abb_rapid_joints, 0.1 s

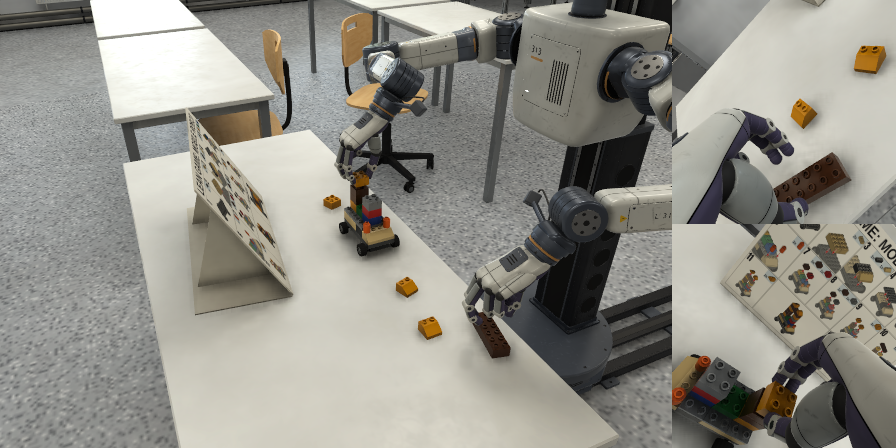R joints 80 22 -78 97 46 -87 71, 603 -20 904, 1 0 -100, 100 1 1, 25, tips 15 27 124, 23 68 125, 5 67 125, -10 42 56, -22 42 51. L joints 46 76 -54 102 71 -50 14, 548 400 819, 0 0 -100, -97 23 0, 43, tips 15 -17 124, 24 -76 125, 6 -76 125, -10 -40 66, -21 -40 59. Torso joints 601. Base. Camera 1066 959 1455, -32 -78 -53, -92 39 -2
T_ROB_R: MoveAbsJ [80.1,21.8,-78.0,97.0,46.1,-87.5,70.9], vmax, fine, tool0;
T_ROB_R: g_MoveTo 25.4;
T_ROB_R: Set_thumb [15.0,27.1,123.9];
T_ROB_R: Set_index [23.3,67.6,125.3];
T_ROB_R: Set_middle [5.5,67.4,125.0];
T_ROB_R: Set_ring [-10.0,42.0,56.3];
T_ROB_R: Set_little [-21.9,42.0,50.8];
T_ROB_L: MoveAbsJ [46.1,75.6,-53.5,102.3,70.8,-49.6,13.6], vmax, fine, tool0;
T_ROB_L: g_MoveTo 43.5;
T_ROB_L: Set_thumb [14.8,-17.5,124.0];
T_ROB_L: Set_index [24.0,-76.1,125.3];
T_ROB_L: Set_middle [6.2,-75.7,125.2];
T_ROB_L: Set_ring [-9.9,-40.5,65.9];
T_ROB_L: Set_little [-21.0,-39.5,58.9];
Set_torso [600.8];
Set_base [0.0,0.0,0.0];

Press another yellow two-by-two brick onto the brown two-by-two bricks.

T_ROB_R: MoveAbsJ [79.9,21.9,-78.3,97.4,45.5,-87.0,70.8], vmax, fine, tool0;
T_ROB_R: g_MoveTo 10.5;
T_ROB_R: Set_thumb [18.3,58.6,111.2];
T_ROB_R: Set_index [21.9,49.9,119.4];
T_ROB_R: Set_middle [5.2,50.7,118.2];
T_ROB_R: Set_ring [-10.5,41.5,56.9];
T_ROB_R: Set_little [-21.5,42.0,50.6];
T_ROB_L: g_MoveTo 43.9;
T_ROB_L: Set_thumb [14.7,-17.6,124.0];
T_ROB_L: Set_index [23.9,-76.1,125.2];
T_ROB_L: Set_ring [-9.9,-40.4,65.0];
T_ROB_L: Set_little [-20.7,-39.6,59.1];
Set_base [-0.2,0.0,0.0];
